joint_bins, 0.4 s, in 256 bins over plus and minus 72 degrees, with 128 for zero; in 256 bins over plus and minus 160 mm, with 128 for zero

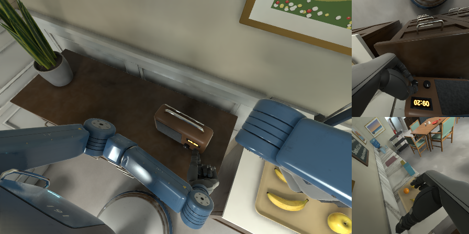R joints -24 125 21 143 71 -102 -131, 532 -511 1383, 75 -41 -52, -63 -70 -34, 136, tips 21 -16 175, 30 148 177, 6 149 178, -18 150 173, -40 147 146. L joints 40 -9 -94 96 -3 -109 -56, 503 -221 1010, 91 36 -21, 6 37 93, 7, tips 25 -46 177, 22 -84 178, 10 -64 89, -14 -61 79, -31 -60 72. Torso joints 600. Camera 258 -222 1795, 42 18 -89, 42 -91 1

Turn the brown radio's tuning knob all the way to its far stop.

128 128 128 128 128 128 128 255 128 128 128 128 128 128 128 128 128 128 128 128 128 128 128 125 128 129 129 124 127 126 16 130 148 134 125 108 136 128 128 128 128 128 128 128 128 128 128
